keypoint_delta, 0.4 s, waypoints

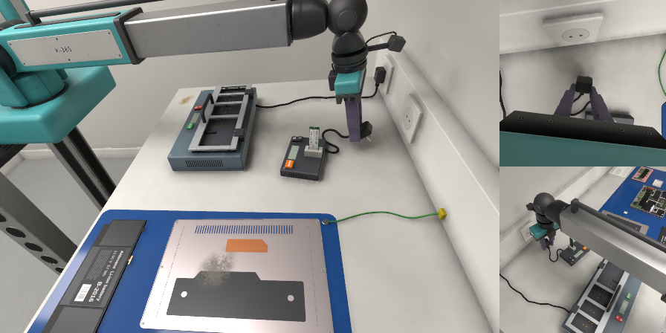R 211 416 551, 19 98 -3, -37 4 -93, 35. Camera 460, -8 67 74, 99 12 0

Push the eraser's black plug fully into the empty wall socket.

R485514502580461479600461492
